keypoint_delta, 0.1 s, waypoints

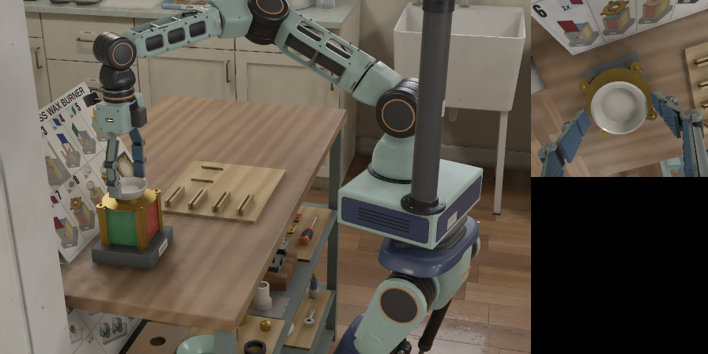R -299 711 1529, 1 100 -1, 31 0 95, 98. Base. Camera 882, -1 42 91, 100 1 0

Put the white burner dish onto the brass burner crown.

R500492499501501506498501498 B500500500
